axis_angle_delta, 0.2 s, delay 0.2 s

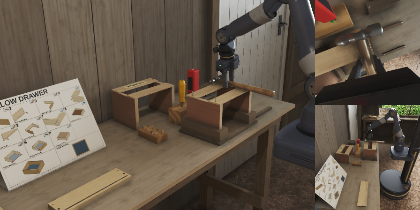R 496 -51 178, -1 -13 -99, -7 -99 13, 36. Base. Camera -401 1343 714, 65 -67 -36, -73 -68 -3

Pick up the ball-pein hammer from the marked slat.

position: 0.0 0.0 -0.5; rotation: 0.27 -0.96 0.12 0.1
base: 0.0 0.0 0.0
